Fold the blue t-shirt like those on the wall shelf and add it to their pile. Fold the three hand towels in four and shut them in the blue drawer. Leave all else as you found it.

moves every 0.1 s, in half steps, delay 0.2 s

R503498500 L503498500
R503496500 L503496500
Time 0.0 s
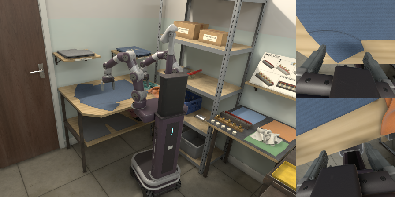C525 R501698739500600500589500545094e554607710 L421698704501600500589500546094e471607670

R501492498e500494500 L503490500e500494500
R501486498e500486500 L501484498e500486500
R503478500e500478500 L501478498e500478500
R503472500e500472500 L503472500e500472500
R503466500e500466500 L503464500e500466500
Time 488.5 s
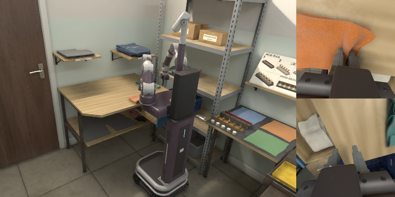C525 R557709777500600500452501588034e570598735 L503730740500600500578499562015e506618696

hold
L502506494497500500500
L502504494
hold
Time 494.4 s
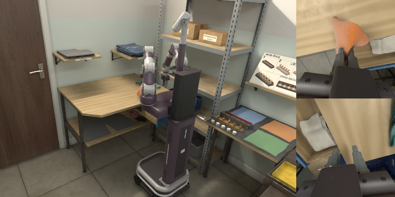C525 R562709772501600499452501588034e576598728 L507693731498600503597501523012e514596670

B459500500
B474500500
hold
hold
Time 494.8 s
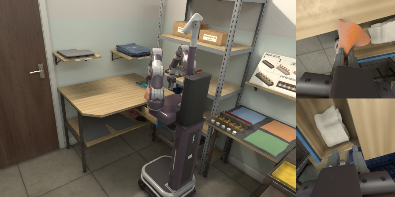C525 R574708757500600500452500588034e586598716 L519692716498600504597501523012e524596658

L493502503
hold
hold
hold
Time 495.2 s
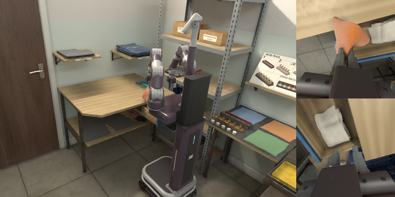C525 R573709758500600499452501588034e586598715 L518693718498600503597501523012e524596657

hold
hold
hold
hold
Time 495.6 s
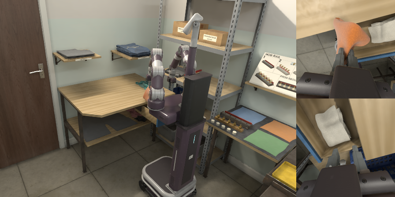C525 R573709758500600499452501588034e586598715 L518693717498600503597501523012e524596657

hold
hold
L503500500500510500500
L507502500500518500500
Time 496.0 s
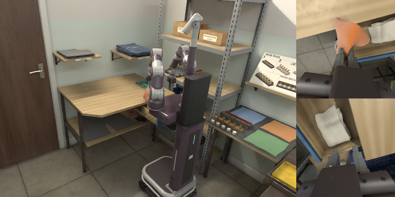C525 R573709758500600500452501588034e586598715 L518692717498600503597501523012e524596657

L512504501500528500500
L514504500498534499500
L516504502498536499500
L516504502497536500500
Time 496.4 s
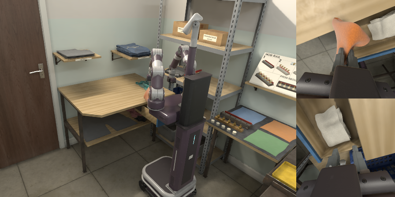C525 R573709758500600500452501588034e586598715 L521694718499600503600501506012e525597658

L516506502499536502500
L516506502500538500500
L517506500498538499500
L517504500498538499500
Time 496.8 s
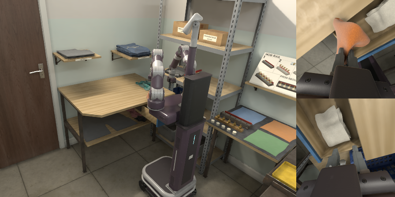C525 R573709758500600499452501588034e586598715 L524695719499600502598501479012e527598660

L516504502498536499500
L515506503500536500500
L513514502500536500500
L514524500500536500500
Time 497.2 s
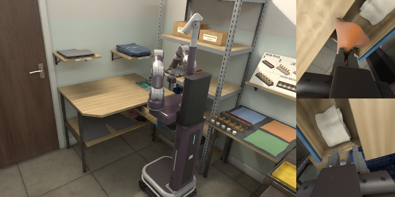C525 R573709758500600500452501588034e586598715 L527697720500600501589500454011e528599662

L514534500500536500500
L513542502500536500500
L510550503500534500500
L510556503500530500500
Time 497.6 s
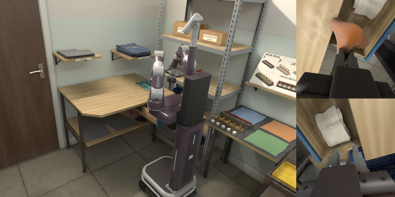C525 R573709758500600500452501588034e586598715 L530704720500600500574500433011e529603665

L507562500500520500500
L504568498503512500500
L501572498503506500500
L500570500
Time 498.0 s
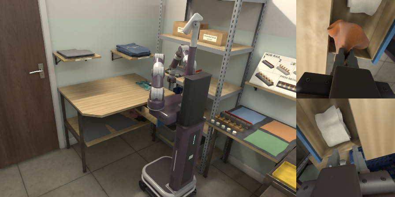C525 R573709758500600500452501588034e586598715 L532717721500600500563500422011e530611671

L501558498
L500540497
L500518497
hold
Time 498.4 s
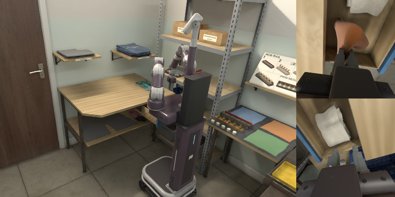C525 R573709758500600500452501588034e586598715 L532730721500600500562500422011e531619676

L500498497
L500498497500502500500
hold
hold
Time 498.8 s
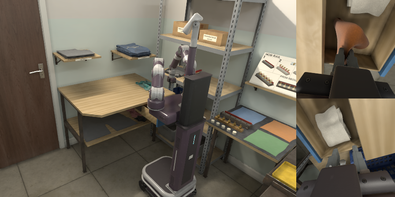C525 R573709758500600500452501588034e586598715 L532731721500600500562500422011e531619676

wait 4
L505510493
L510522490498502499500
L514532483497502498500
L519536477497500498500
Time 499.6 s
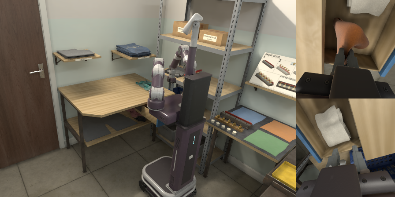C525 R573709758500600500452501588034e586598715 L533732721500600500562500422011e531621677

L524534470495500497500
L528530464495502497500
L529528459496502495500
L529526459496500495500
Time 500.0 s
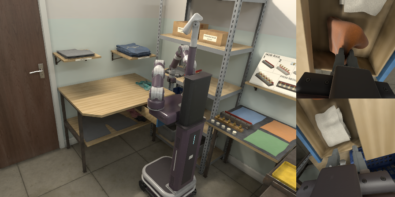C525 R573709758500600499452501588034e586598715 L537740716502600497562496422011e534625678

L529522459493500495500
L529522459493502495500
L523522467496502495500
L516524477498500496500
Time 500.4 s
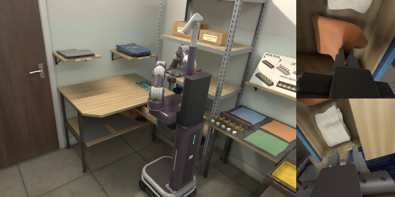C525 R573709758500600499452501588034e586598715 L543745708504600493562492422011e537627678

L503524492
L495524504498500499500
L491526509
L490526510
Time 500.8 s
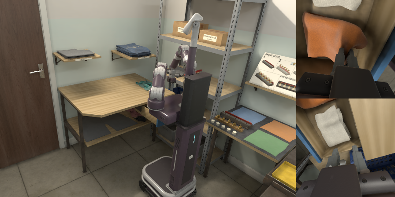C525 R573709758500600500452501588034e586598715 L546751705506599492561490422011e538631680

L489526512502500501500
L489524512503500502500
L490524510
L493524507504502501500
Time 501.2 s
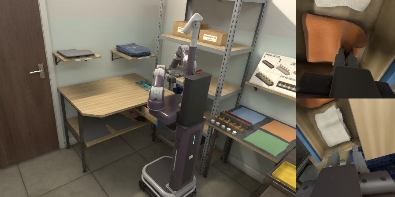C525 R573709758500600500452501588034e586598715 L544757707506599492562490422011e537637682

L494526505506500502500
L497526505505500503500
L496522502503500502500
L496518499
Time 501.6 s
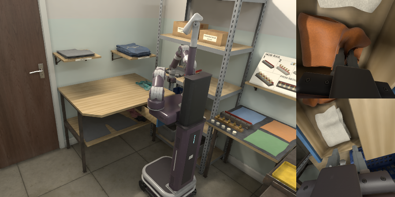C525 R573709758500600500452501588034e586598715 L542762709505600494562493422011e537641683

L498518496502500501500
hold
L497516493
hold
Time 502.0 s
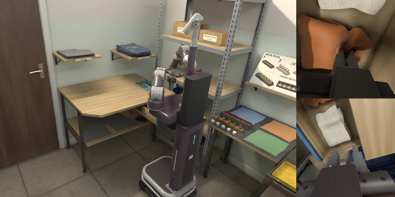C525 R573709757500600500452500588034e586598715 L542763710503600497561496421011e537642683

L497514493
L499508492497500498500
L501500491495500497500
L504490491493500495500
L509482491493500495500
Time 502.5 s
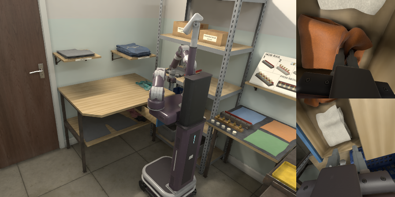C525 R573709758500600500452501588034e586598715 L542762710503600496561495421011e537641683

L515480489492500494500
L519482487490500493500
L523486485491500491500
L525494486491500491500
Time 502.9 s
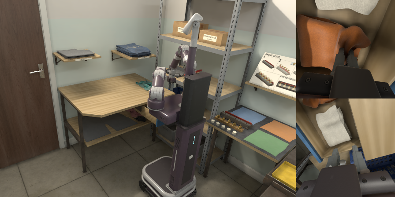C525 R573709758500600499452501588034e586598715 L545759708507599490561488422011e537639683

L517504490490500493500
L506512495493500495500
L500514497496500495490
L500512497
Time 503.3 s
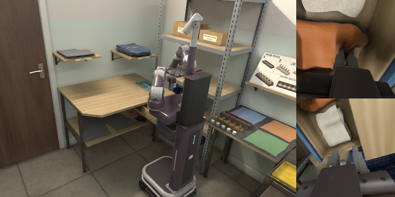C525 R573709758500600500452501588034e586598715 L549759707511598484561481423011e538641683

L500506497
hold
hold
hold
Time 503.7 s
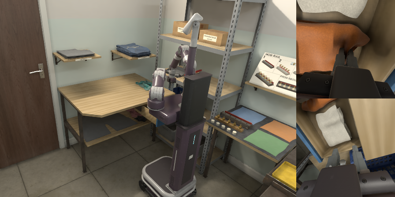C525 R573709758500600500452501588034e586598715 L549761707513598484560479423010e537643684

hold
L501498496498500499510
L502498494498500499515
L502498494
L502498494498500499512
L502496494
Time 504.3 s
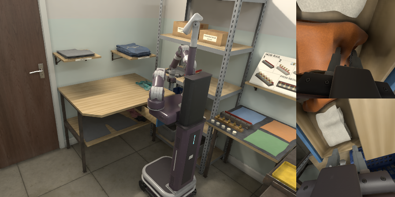C525 R573709758500600499452501588034e586598715 L549761706513598483560479423025e537642684

L501494496500498500505
L500484497
L497474498502500501500
L496464499
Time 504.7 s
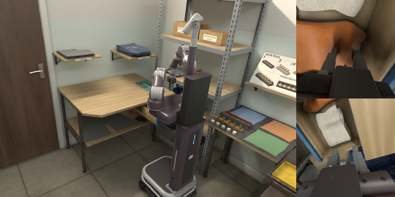C525 R573709758500600499452501588034e586598715 L549760705514598483561478424042e537641683

L494458501503500502500
L488450506507500505500
L483444507507500507500
L477438508509500509500
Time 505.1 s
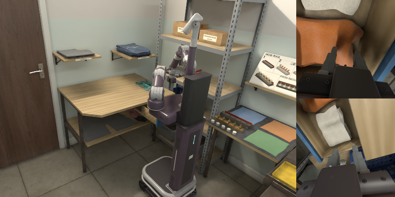C525 R573709758500600499452501588034e586598715 L548752706512598485561481423042e537633681

L473434510509500509500
L471432513510500510500
L472434512510500510500
L481458506
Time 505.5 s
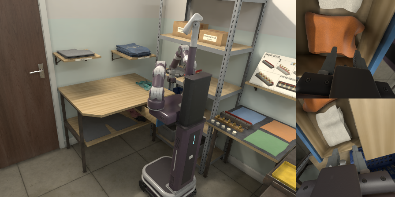C525 R573709758500600499452501588034e586598715 L543739708507599491562489422042e535621676

hold
L498498499
hold
R500498497500502500500 L500496497502500501497
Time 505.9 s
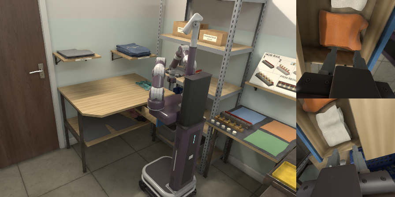C525 R573709758500600499452501588034e586598715 L540732710503600495562494422042e534617674

R498496496500508500500 L494482501
R496496495500516500500 L487464508503498502500
R492494494500526500500 L480442515503498502500
R490492493502534501500 L476430517503498502500
